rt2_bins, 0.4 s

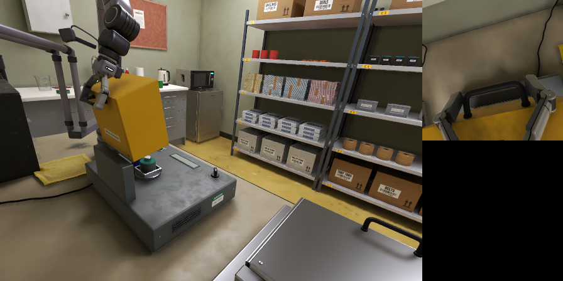R 117 -400 325, -33 -33 -88, -73 69 1, 83. Camera 383 -883 436, 4 93 -36, 100 -2 6

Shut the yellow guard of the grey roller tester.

0 132 132 128 126 130 128 89
